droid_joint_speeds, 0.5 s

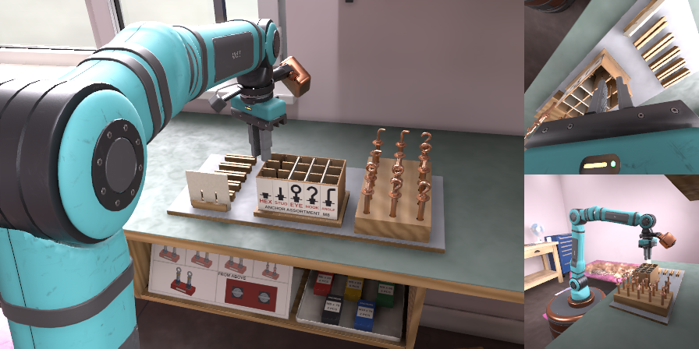R joints 3 7 95 0 78 31, 725 -31 146, 0 0 -100, 56 83 0, 18. Base. Camera -90 -241 613, 82 21 -53, 21 -98 -6

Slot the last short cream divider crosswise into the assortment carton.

[-0.22, -0.03, 0.04, 0.00, -0.01, 1.70, 0.84, 0.000, 0.000, 0.000]
